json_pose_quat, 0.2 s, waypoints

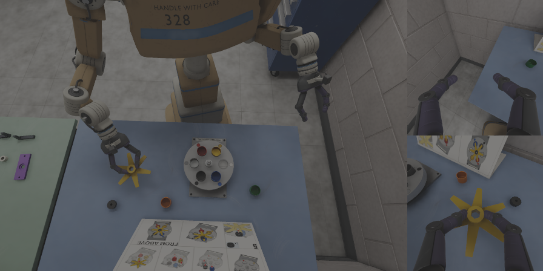R 411 -338 891, 67 19 -72, 27 -96 0, 26, tips 0 -21 145, 0 22 146. L 383 358 988, 77 17 -61, 21 -98 0, 69, tips 0 43 146, 0 -42 147. Base. Camera 613 -104 1630, -34 8 -94, 22 98 0
{"right": {"position": [0.411, -0.338, 0.891], "rotation": [0.050, -0.918, -0.128, -0.372], "gripper": 0.026, "thumb": [0.000, -0.021, 0.145], "index": [0.000, 0.022, 0.146]}, "left": {"position": [0.383, 0.358, 0.988], "rotation": [0.045, -0.893, -0.097, -0.438], "gripper": 0.069, "thumb": [0.000, 0.043, 0.146], "index": [0.000, -0.042, 0.147]}, "base": [0.000, 0.000, 0.000]}

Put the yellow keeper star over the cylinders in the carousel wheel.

{"right": {"position": [0.429, -0.290, 0.900], "rotation": [0.059, -0.916, -0.138, -0.373], "gripper": 0.011, "thumb": [0.000, -0.008, 0.141], "index": [0.000, 0.003, 0.139]}, "left": {"position": [0.383, 0.357, 0.988], "thumb": [0.000, 0.044, 0.146], "index": [0.000, -0.043, 0.147]}}
